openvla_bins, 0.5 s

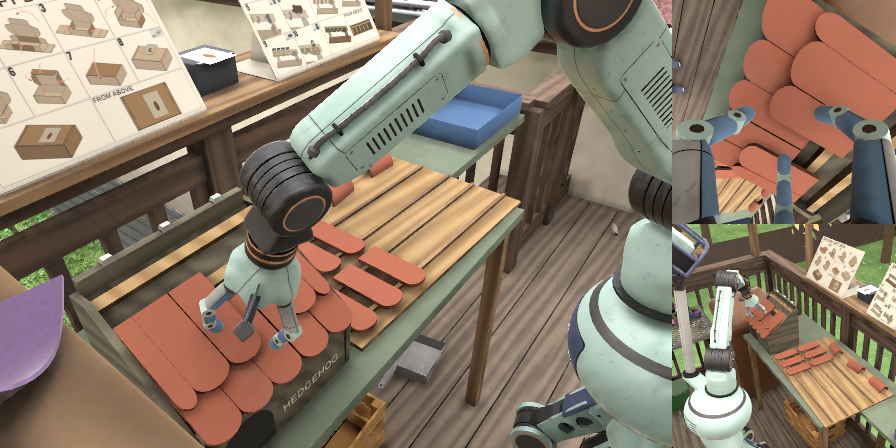R -115 129 700, -25 66 71, -75 -60 29, 77, tips 0 -46 147, 40 24 146, -40 23 146. Base. Camera 728, -4 -82 -57

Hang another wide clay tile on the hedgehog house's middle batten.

187 83 174 119 137 120 138 128 128 128 128 128 128 128 128 128 128 128 128
